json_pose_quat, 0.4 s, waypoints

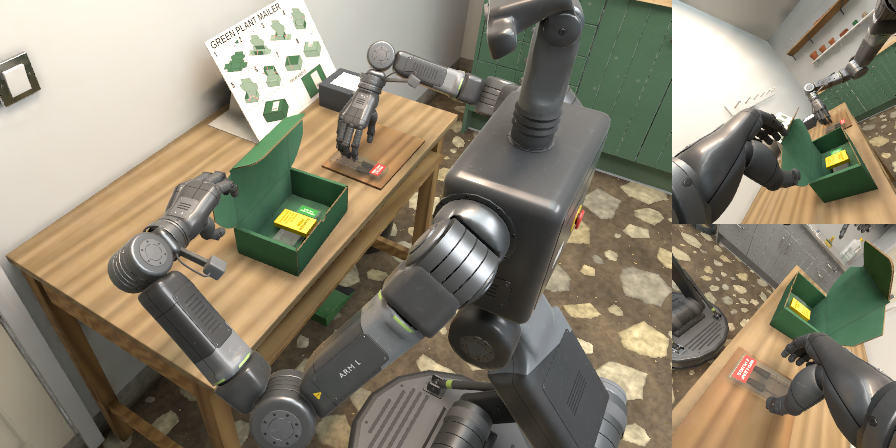R 446 -281 921, 0 0 -100, 1 100 0, 68, tips 15 5 124, 21 88 125, 4 88 125, -12 89 122, -27 88 109. L 429 227 1098, 15 -65 -74, -17 72 -67, 56, tips 15 -11 124, 21 -82 125, 4 -82 125, -13 -83 122, -28 -85 109. Base. Camera -131 748 1767, 39 -61 -69, -84 -53 0
{"right": {"position": [0.446, -0.281, 0.921], "rotation": [0.001, -0.003, -1.000, 0.001], "gripper": 0.068, "thumb": [0.015, 0.005, 0.124], "index": [0.021, 0.088, 0.125], "middle": [0.004, 0.088, 0.125], "ring": [-0.012, 0.089, 0.122], "little": [-0.027, 0.088, 0.109]}, "left": {"position": [0.429, 0.227, 1.098], "rotation": [0.042, -0.107, 0.928, -0.355], "gripper": 0.056, "thumb": [0.015, -0.011, 0.124], "index": [0.021, -0.082, 0.125], "middle": [0.004, -0.082, 0.125], "ring": [-0.013, -0.083, 0.122], "little": [-0.028, -0.085, 0.109]}, "base": [0.000, 0.000, 0.000]}

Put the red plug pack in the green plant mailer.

{"right": {"position": [0.446, -0.282, 0.867], "rotation": [0.002, -0.003, -1.000, 0.000], "index": [0.021, 0.088, 0.126], "little": [-0.028, 0.090, 0.109]}, "left": {"position": [0.429, 0.228, 1.098], "index": [0.021, -0.082, 0.126], "middle": [0.004, -0.083, 0.125]}}
